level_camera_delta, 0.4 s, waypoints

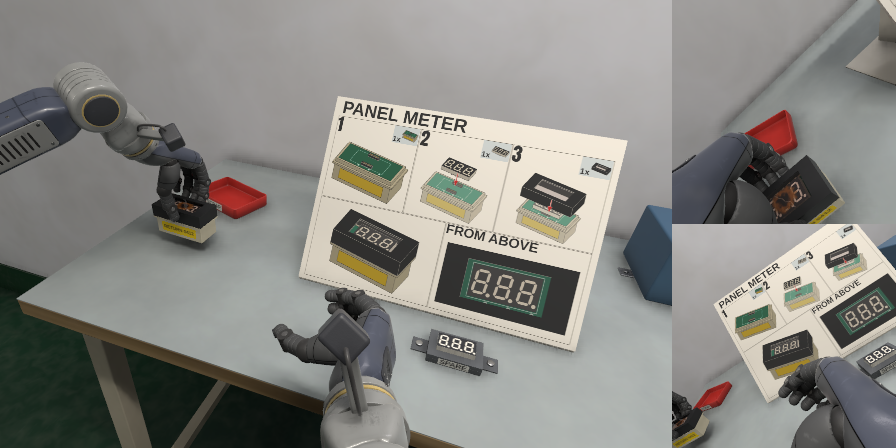R -6 329 341, -63 34 70, 73 -2 68, 58, tips 15 10 124, 21 83 126, 4 83 125, -12 84 122, -27 85 109. L -233 365 630, 0 100 1, -45 1 -89, 41, tips 16 -18 124, 21 -75 125, 3 -74 125, -13 -73 122, -28 -71 109. Base. Camera 442, 3 52 85, 100 -6 0

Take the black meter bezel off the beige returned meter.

R488505514525500523501t500500500i500500500r500500500l500500500 L531452458500511500485t501456483i499526493m501514496r501507498l500500500 B500500500
